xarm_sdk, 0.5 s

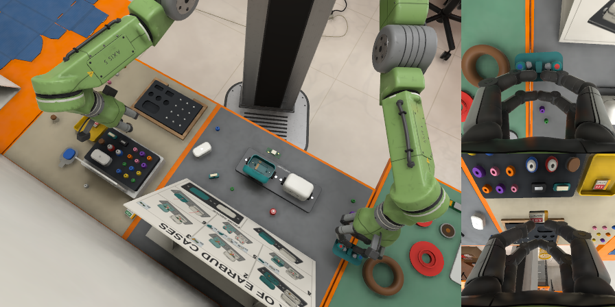R 398 -421 122, -29 14 -95, -42 -91 -1, 13, tips 18 -12 146, 18 18 146, -18 5 145, -18 -5 145. L 651 196 64, 28 -14 -95, -43 -90 0, 4, tips 19 10 131, 18 -10 131, -18 -6 130, -18 6 130. Base. Camera 741 -102 853, -35 -4 -94, -11 99 0
right.set_servo_cartesian([398.0, -421.4, 122.1, -179.4, 18.7, -24.8])
right.set_gripper_position(91)
right.move_thumb(17.9, -11.8, 146.2)
right.move_index(18.4, 17.7, 146.5)
right.move_middle(-18.4, 4.6, 145.0)
right.move_ring(-18.4, -5.2, 144.9)
left.set_servo_cartesian([650.6, 196.2, 63.9, 179.8, -18.1, -25.2])
left.set_gripper_position(28)
left.move_thumb(18.6, 10.5, 131.1)
left.move_index(18.4, -9.7, 130.9)
left.move_middle(-18.4, -6.0, 129.8)
left.move_ring(-18.4, 6.2, 129.8)
base.move(0.0, 0.0, 0.0)

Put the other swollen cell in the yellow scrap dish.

right.set_servo_cartesian([383.9, -542.4, 117.3, -179.9, 19.1, -24.6])
right.set_gripper_position(0)
right.move_thumb(18.0, 9.1, 135.2)
right.move_index(18.4, -12.4, 130.5)
right.move_middle(-18.4, -21.1, 128.3)
right.move_ring(-18.4, 20.6, 128.6)
left.set_servo_cartesian([650.7, 195.6, 63.9, 179.8, -18.1, -25.2])
left.set_gripper_position(2)
left.move_thumb(18.6, 6.9, 128.6)
left.move_index(21.4, -3.7, 127.9)
left.move_middle(-18.4, -2.1, 127.7)
left.move_ring(-18.4, 2.0, 127.1)
